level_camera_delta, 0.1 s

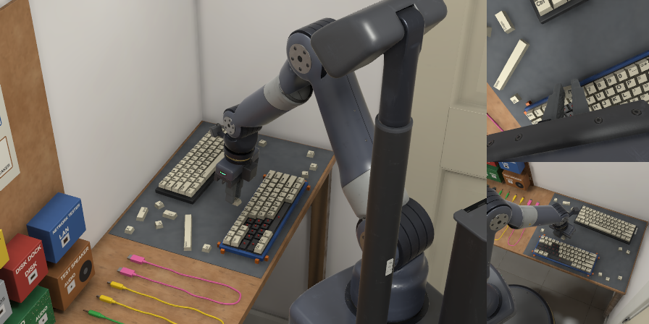R -42 1184 1473, -12 99 8, 56 0 83, 14. Base. Camera 1252, -1 59 80, 100 2 0

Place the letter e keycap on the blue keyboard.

R505500485500453500496 B500500500
